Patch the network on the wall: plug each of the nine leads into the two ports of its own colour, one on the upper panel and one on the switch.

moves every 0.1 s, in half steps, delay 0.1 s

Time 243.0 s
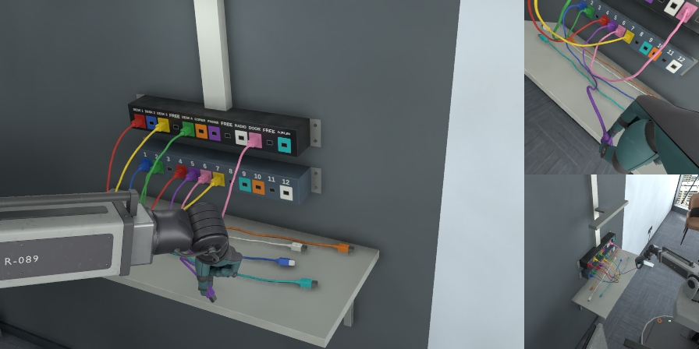C527 R458688496477597498528509596000t517538622i516562622m507532570r492529564l483531557e444633458

R423468530507484538500
R419460531507482538500
R419446533505480534500t501521490
R425432536503480526500
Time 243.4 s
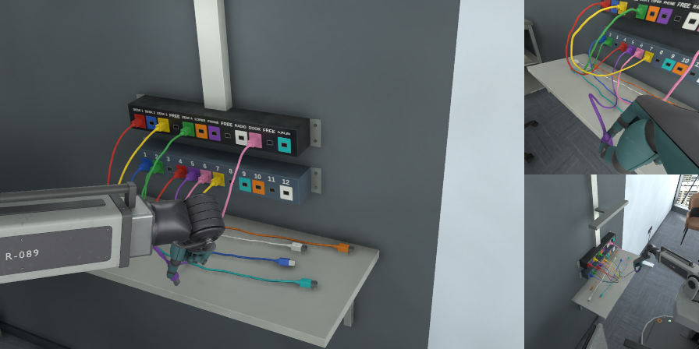C527 R441680502454589499514509599000t517538622i516562622m507532570r492529564l483531557e443631462

R433418538503478518500
R443410538504476510500
R457402541506476500500
R471400545508476490500
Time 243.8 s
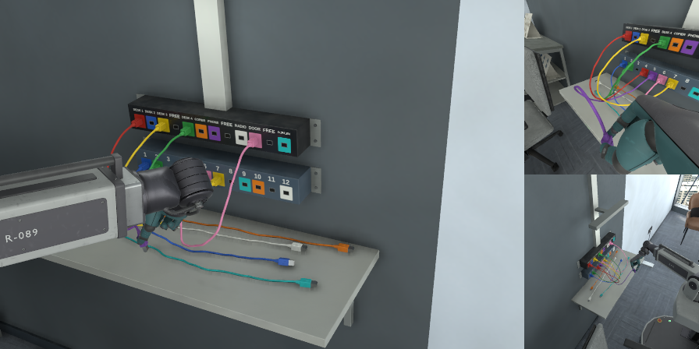C527 R428662509447585493497506600000t516538622i516562622m507532570r492529564l483531557e438621470

R484410548511476482500
R496422546511478476500
R508438546513482472500
R515450544517484471500
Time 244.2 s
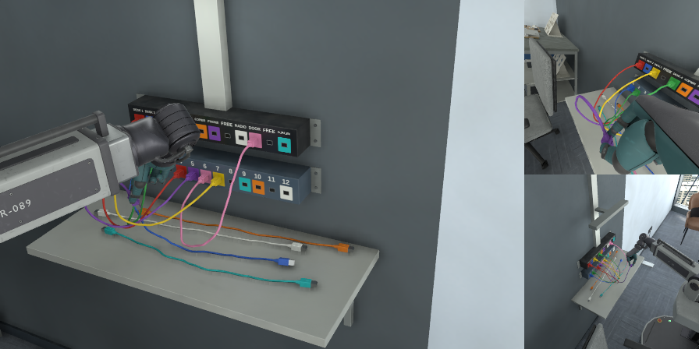C527 R426644518462592493481500598000t516538622i516562622m507532570r492529564l483531556e435604479

R519462543517484469500
R521470541517484469500
R525476539519484471500
R527480539519484471500
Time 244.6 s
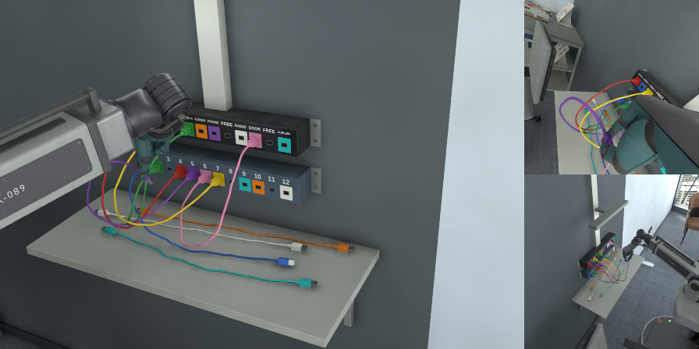C527 R430637527484599501469494595000t516538622i516562622m507532570r492529564l483531556e432595485

R527484539519484471500
R527486539519484471500
R529488539521484471500
R529490539521484471500
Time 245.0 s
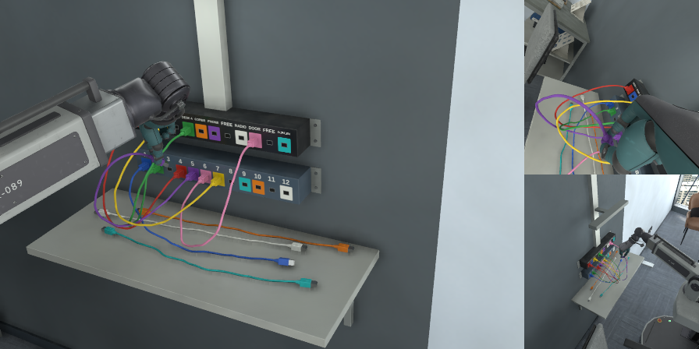C527 R436633536504599514456489589000t516538622i516562622m507532570r492529564l483531556e432592488

R529494537519482473500
R529496537519480473500
R531498537519478473500
R529498537517478475500
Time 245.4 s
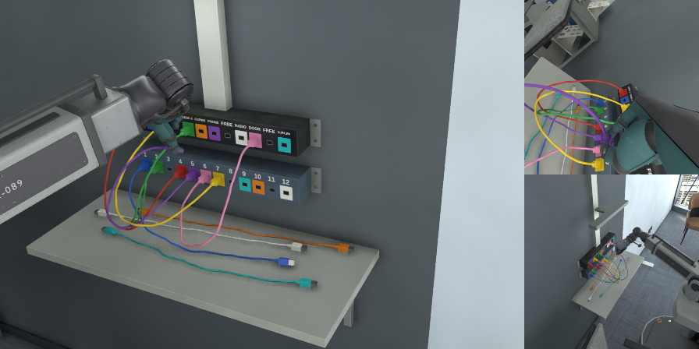C527 R443632544521593529442488580000t516538622i516562622m507532570r492529564l483531556e434592491

R529500537517476477500
R531504537515474476500
R531506539515472476500
R531508541515470476500
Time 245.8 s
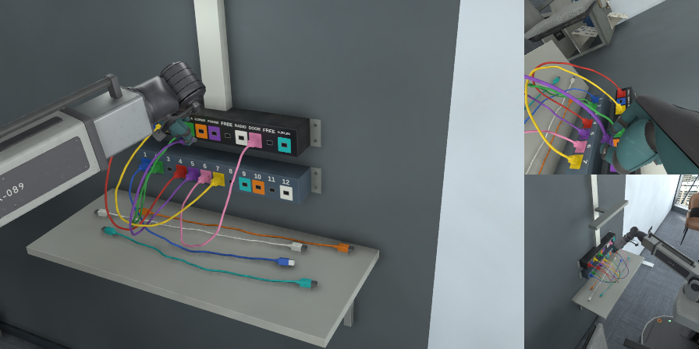C527 R449631552530584544426492567000t516538622i516562622m507532570r492529564l483531556e438594496

R531516543513470478500
R531522545511472480500
R525526541508480486500
R519528533504488492500
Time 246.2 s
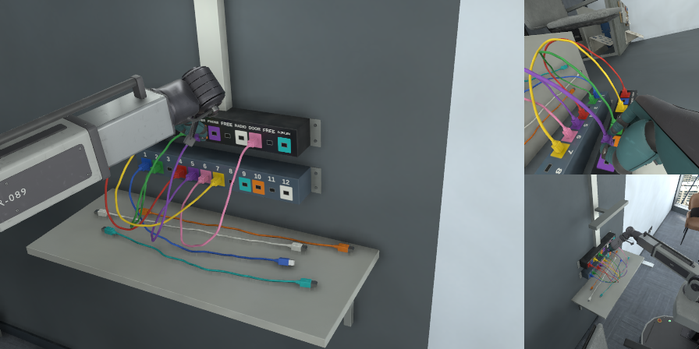C527 R456634562532575558413499550000t516538622i516562622m507532570r492529564l483531556e446597503

R509520518502494496500t502518493i503480494
Rt501511496i502487497
R500500500t500509497i501489498
Rt501510496
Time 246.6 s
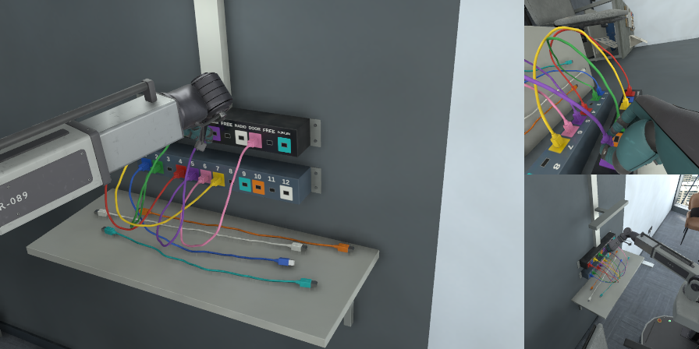C527 R457638565532573560411500546000t515537622i516561622m507532570r492529564l483531556e449601507

R502500500t501511496i501491498
Rt502512496
hold
hold
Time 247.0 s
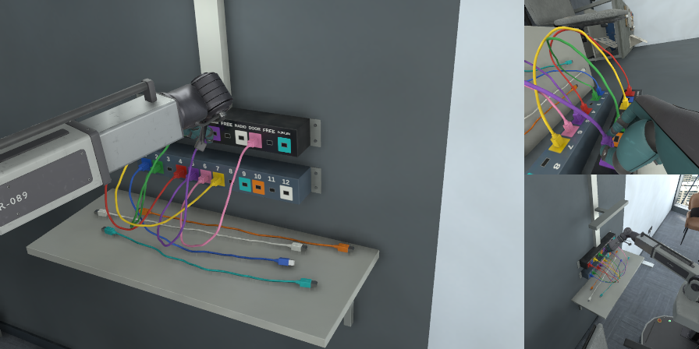C527 R457638565532573560412500547000t514536622i516561622m507532570r492529564l483531556e449601507

hold
R504500504496504502500t503516494i502488497
R506498506492506504500t503517493i502487496
R506498506
R504500502498502502500i502486496
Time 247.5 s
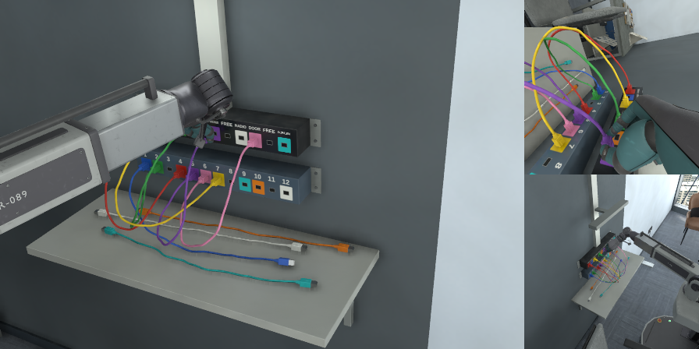C527 R458638566532576557413500549000t514537622i516561622m507532570r492529564l483531556e450600509

hold
hold
hold
R502500500500498496500
R502500500500498494500
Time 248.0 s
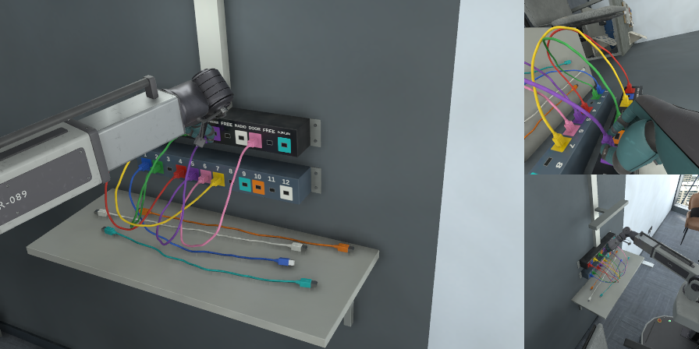C527 R458638566532576556413500549000t515537622i516562622m507532570r492529564l483531556e450600509

R504500504
R506500508500498498500
R508500510
R506500510
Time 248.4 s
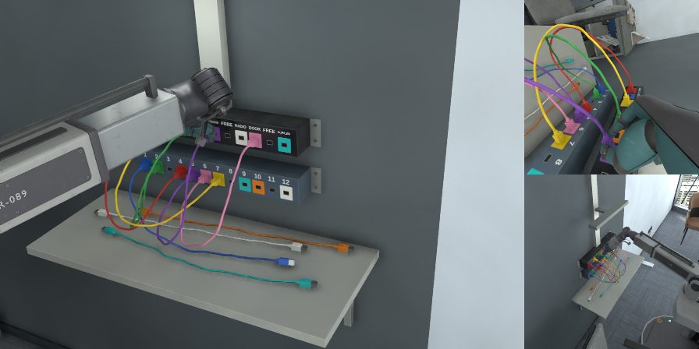C527 R459638566533575557412502548000t515537622i516562622m507532570r492529564l483531556e450600510

R506500510
R506500508
Rt504516493i503483495
R504502504t503519492i503480494
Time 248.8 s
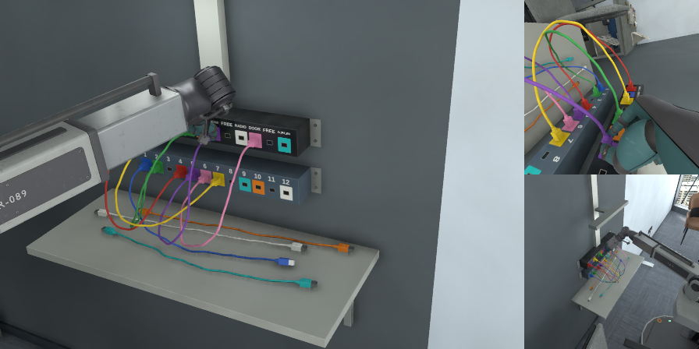C527 R460637568533575557412503548000t515537622i516562622m507532570r492529564l483531556e451600511

Rt504522490i504476492
Rt504525488i505473491
Rt504528485i505471488
Rt505533481i506467485
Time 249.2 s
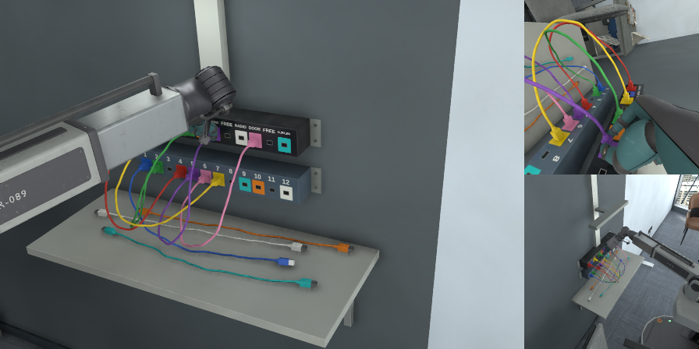C527 R460638568533575557412503548000t515537622i516561622m507532570r492529564l483531556e451600512

R506502506498492496500t506535479i507466484
R512502510496480494500t506533481i506467485
R514502512496478494500
R514502514496484494500t505534480i507465484
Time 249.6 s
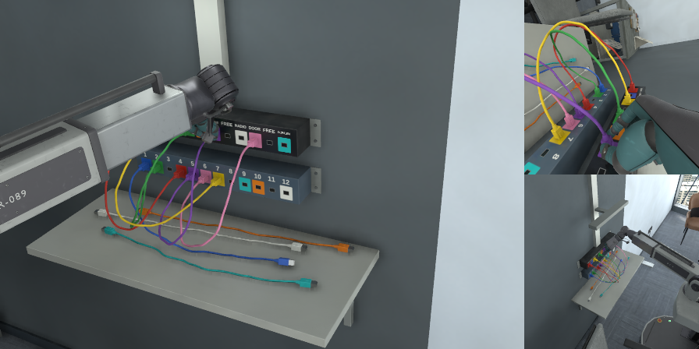C527 R460638569531575558409505542000t516538622i516561622m507532570r492529564l483531556e454599514

R513502516498488494500
R515504521498490496500
R513504516498494498500
R512504512
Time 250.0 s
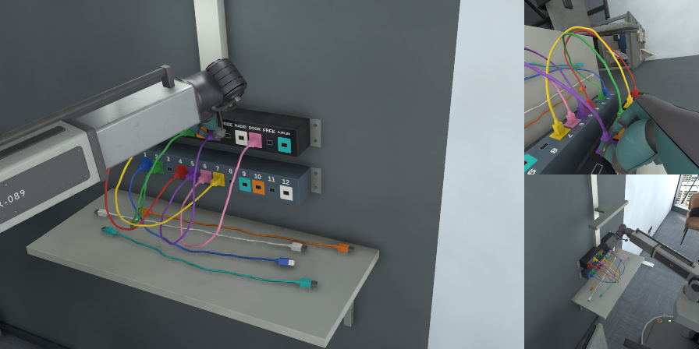C527 R461637570528575560406509532000t519539621i516562622m507532570r492529564l483531556e457598517

hold
hold
R506504504504510502500
R500504498506520506500t500524487i505471489
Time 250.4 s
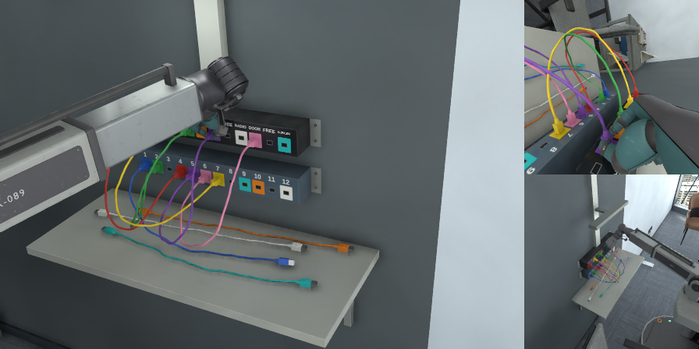C527 R461637571527576559405510531000t520540620i516563622m507532570r492529564l483531556e458598518

R498504498506524508500t500509497i501490498r500500499
R498502498504520506500t502500500i500501500r500501500
R498500498502512504500r499500500
R498498498500506502500t503500499i500501500r499500500
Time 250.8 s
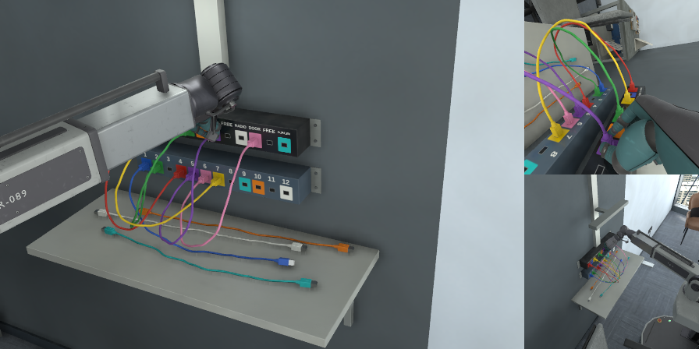C527 R461637570532575558410504544000t517538621i516564622m507532570r492529564l483531556e454599514

R492488488r500500499
R489474474500502500500t501499499i499502500
R496460454502510502500t500498499i499504500
R508456442504518506500t499493500i500505500m500500503r500500503l500500502
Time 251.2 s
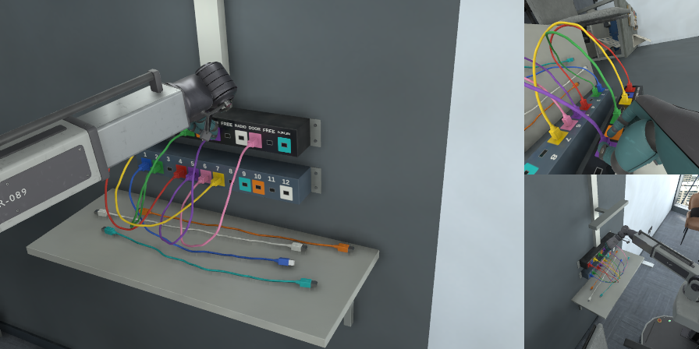C527 R459635567533575557411504546000t520537621i515565622m507532570r492529564l483531557e451597511

R530466443504526508500t497492501m500499507r499501506l500499506
R548484452504532510500i500501500m500502508l500500506
R559498456506536512500t497496501i500498500m500501506r500500506l500501510
R563504456506536512500m500504507r500501507
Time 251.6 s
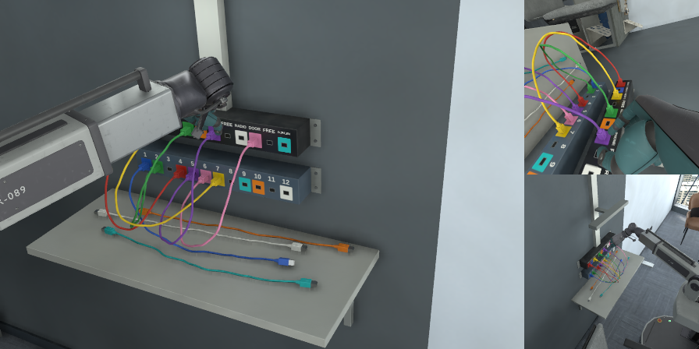C527 R464628555538576553421498561006t517530621i515570622m507532576r492529569l482530561e451593498

R563510456506536512500m499503508r500502507l500501505
R561516456504536510500t499499500l500501502
R562526454504536510500m500501505l500501502
R557532456504536510500l500501503
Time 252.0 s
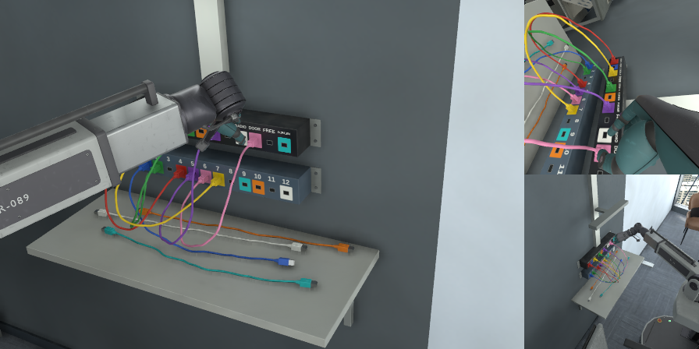C527 R478630546544577545440488579009t516528622i515567623m506536585r492531577l482531568e455596488

R553544456506536512500
R547552458504536512500
R539560461504536512500
R531564467504534510500
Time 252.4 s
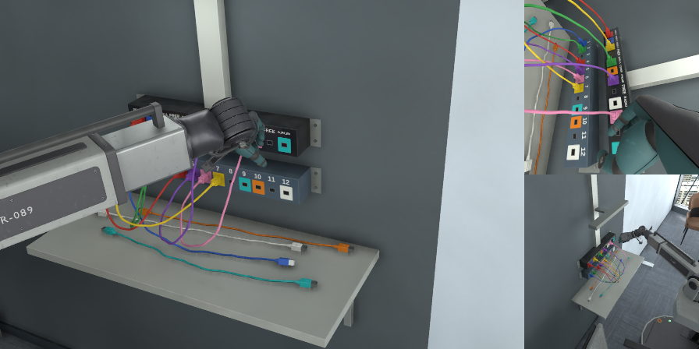C527 R489639536548580536463481591009t515527622i515567622m507536587r492532578l482532570e458604480

R525572469504536510500
R517576473504536512500
R511580474504536512500
R507584476506536512500
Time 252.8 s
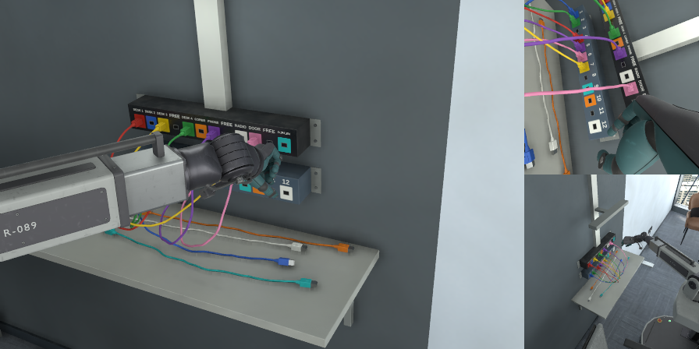C527 R495653529548583527489475596009t515527622i515567622m507536587r492532578l482532570e455616476

R501588476506534510500
R499592474506534510500
R497596472506534512500
R497598476504536512500
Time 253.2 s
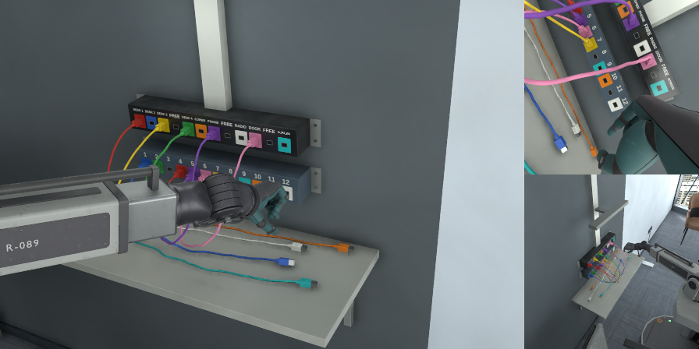C527 R495672523547586519515471594009t515527622i515567622m507536587r492532578l482532570e450631473

R498590490502536510500
R502574506498534508500
R503550522496526504500
R505524528494518502500
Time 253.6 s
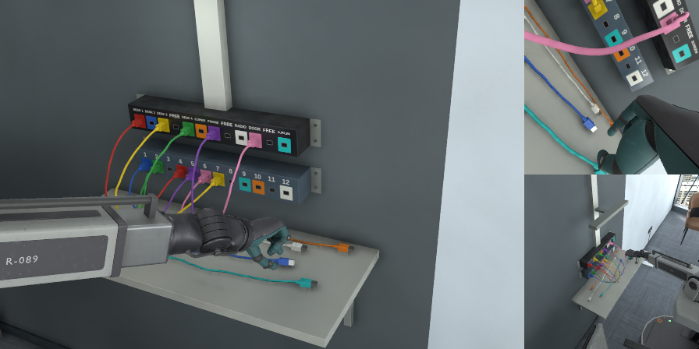C527 R495691520544589510541471586009t515527622i515567622m507536587r492532578l482532570e445646476

R503508522496510502500
hold
hold
hold
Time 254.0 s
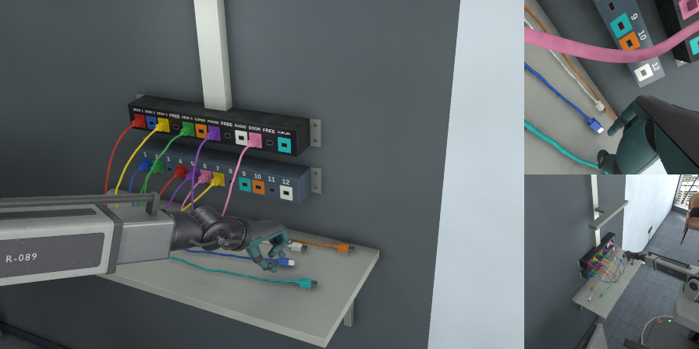C527 R495694524543590504548473583009t515527622i515567622m507536587r492532578l482532570e444648482

R502500506498502494500t500503500i500501500
R502502512498502488500t500504500i500499500
R500502514498500486500t500504500i499500500
R500502512498500488500
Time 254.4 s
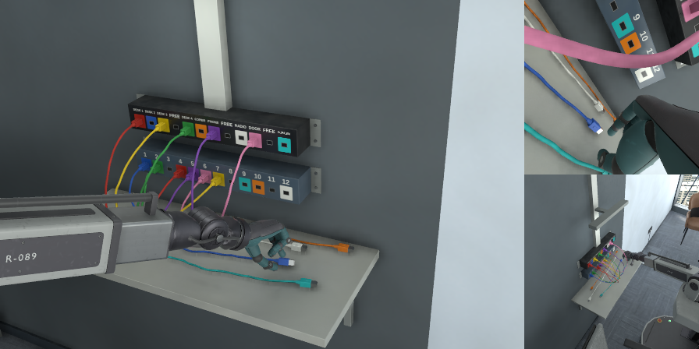C527 R496694525547588503548472583007t515529622i515567622m507536587r492532578l482532570e443648484

R500502510498500490500i500499500
R502504510498500490500
R502504508498500492500
R500502508498500492500i500499500
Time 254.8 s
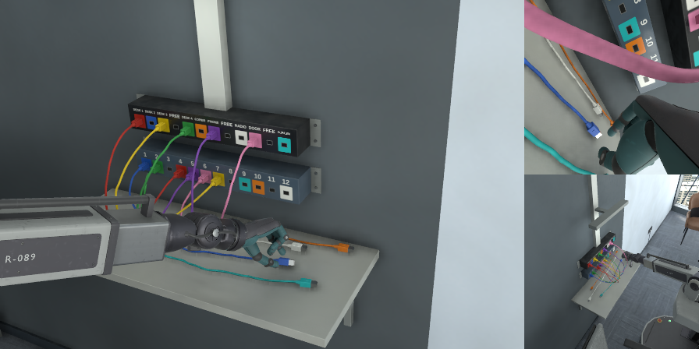C527 R496694527554584502546469584005t515531622i515566623m507536587r492532578l482532570e441651486

R500500506498500492500
R500502506500500494500i500499500
R502502504500502494500i500498500
R502502504498502494500
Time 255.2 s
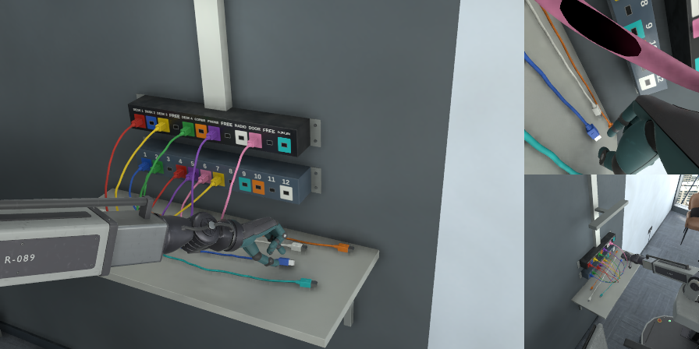C527 R496694528558581501544467584004t515531622i515566623m507536587r492532578l482532570e439652487

R502502506498500494500i500500501
R500502506t500507498i500496499m500500499r500499499l501500500
R500502506500500496500t500501500i500499500m499500500r499500500
R502502504498500494500t500504499i501495499m500500499r500500499
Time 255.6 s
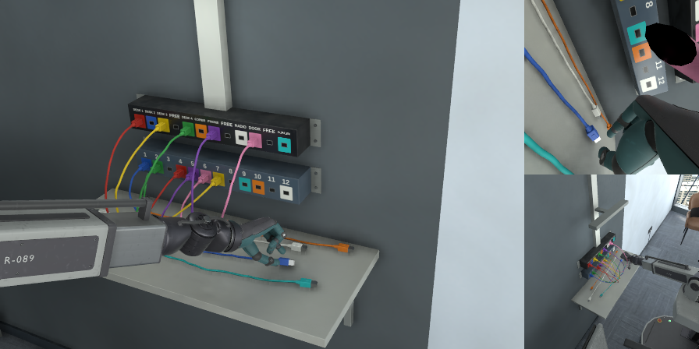C527 R496694529561579500543466584002t515533621i515564622m507536587r492531578l482532570e438654488

R502502504498500492500t501508497i502490497m500499496r500499496l501500497
R500502506t502516494i503482495m500498496l501499496
R500502506500500494500t502515493i503483494m500498496r500499496l502499496
R502502506498500492500t501511495m500498496r500499496l502499496
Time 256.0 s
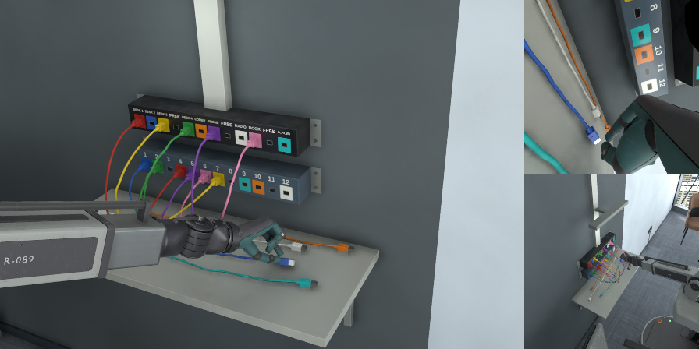C527 R496695530565576500542465584000t516541619i517553620m506535584r492531575l482532568e437655489

R502504506498500492500t499490503i498511502m500501503r500501503l500501502
R500504506498502492500i498512503m500501503r500501503l500500504
R500504508498502490500
R500506510498500488500i499505501m500501502r500500502l500501502
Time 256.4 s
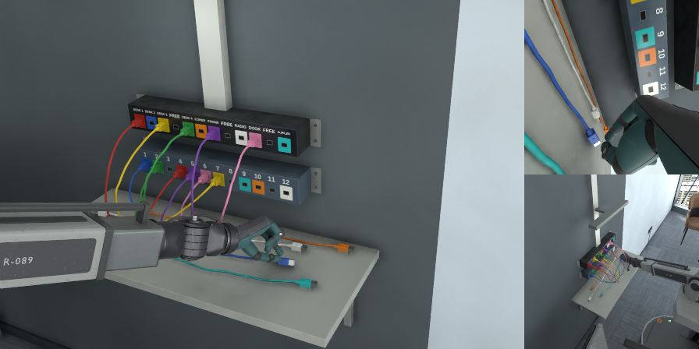C527 R496695531569573499540464584000t516536620i517559621m506535584r492531576l483531567e436658490

R502510510498500486500i499500500m500501502l500501502
R502512512498500486500
R500514510498500488500l500501502
R500518508
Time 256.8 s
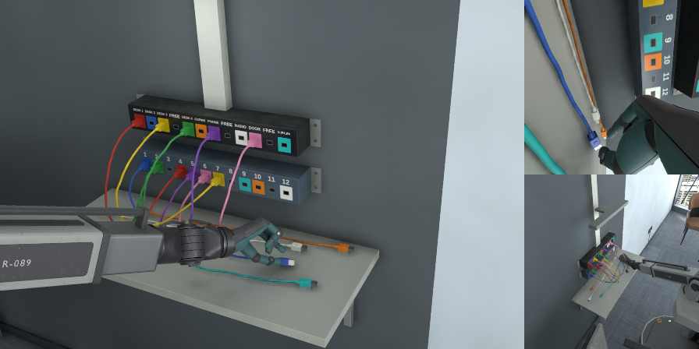C527 R496697533575566498537461584003t515532622i516563622m506536587r492531579l483532570e434662493

R502520506
R502520504
R502514504496500500500
R504506506490500502500
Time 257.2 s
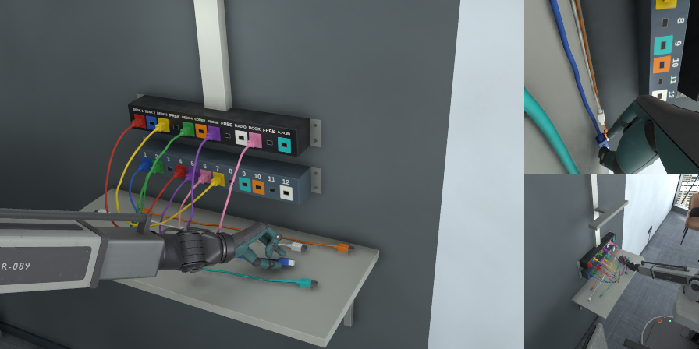C527 R496700534577564497536460584003t515532622i516563622m506536587r492531579l482532571e434666494

R504504510486500504500
R504504510486500506500
R502502508
R502500504496500502500t501500501
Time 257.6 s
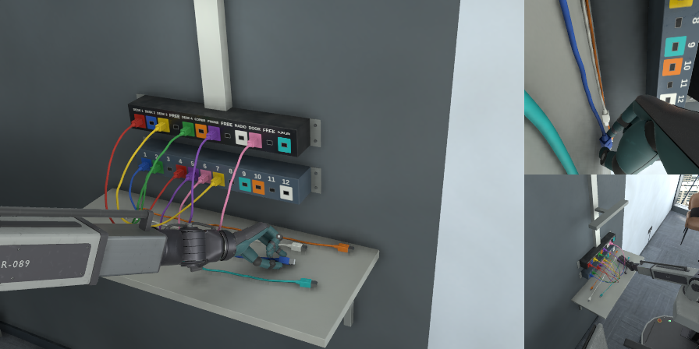C527 R497701535576565492536468587003t514532621i516564622m506536587r492531579l482532571e435665497

hold
hold
hold
Rt501503500i501497500
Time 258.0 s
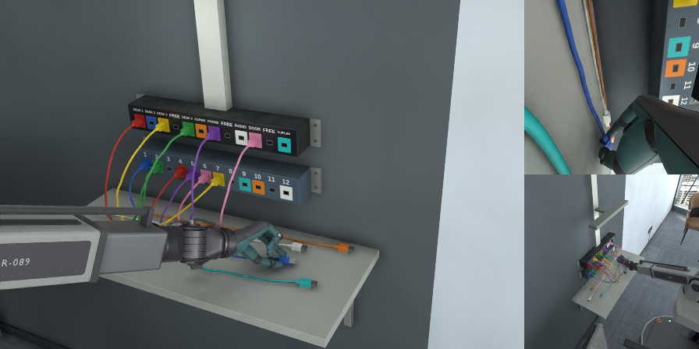C527 R497701536575565491537470588002t515532622i516563622m506536587r492531579l482532571e435664498

Rt501506500i501495499
Ri500499500
Rt500504498i500496499m500500499r500500498l500500499
R502502502494502502500t501504498i501495499m500499496r500499496l501499497
